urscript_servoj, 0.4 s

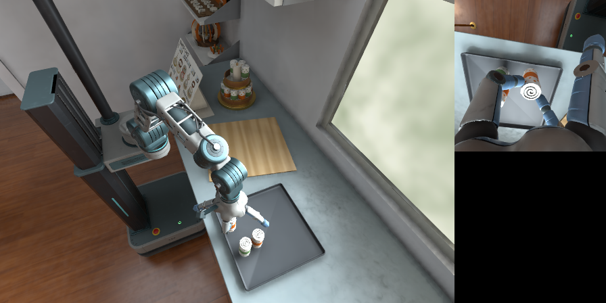R joints 69 -4 25 96 0 58 -119, 290 -526 943, 0 0 -100, 59 81 0, 39, tips 0 -28 157, 121 0 141, 0 30 157, -120 0 142. Torso joints 590. Base. Camera 177 -813 1683, 22 59 -78, 93 -37 -2
servoj([1.2106, -0.0722, 0.4375, 1.6814, -0.0036, 1.0191, -2.0771])
rq_move(193)
set_thumb([0.000, -0.028, 0.157])
set_index([0.121, 0.000, 0.141])
set_middle([0.000, 0.030, 0.157])
set_ring([-0.120, 0.000, 0.142])
set_torso([0.590])
set_base([0.000, 0.000, 0.0000])

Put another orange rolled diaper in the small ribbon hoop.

servoj([1.1915, -0.0777, 0.3177, 1.5460, 0.0186, 1.2767, -2.0991])
rq_move(197)
set_thumb([0.000, -0.027, 0.156])
set_index([0.121, 0.000, 0.142])
set_middle([0.000, 0.028, 0.157])
set_ring([-0.118, 0.000, 0.143])
set_base([0.000, 0.000, 0.0004])
